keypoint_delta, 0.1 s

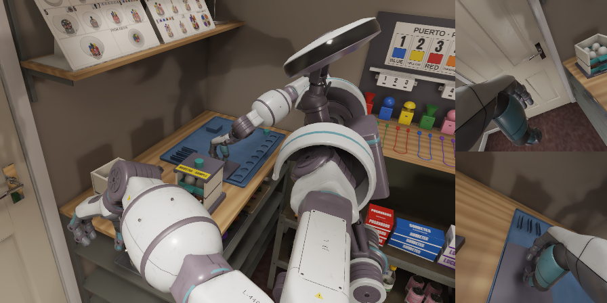R 7 874 1387, 0 100 1, -71 0 71, 28, tips 21 34 153, 34 82 155, 9 82 154. L -271 627 606, -1 100 0, 96 1 -29, 60, tips 21 -18 153, 30 -98 155, 6 -98 155. Base. Camera 931, 3 51 86, 100 -5 0

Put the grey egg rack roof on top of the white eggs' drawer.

R501513500497501503503501497t500499500i500500500m500500500 L500500500496500501504500498t500499500i500500500m500499500 B500500500
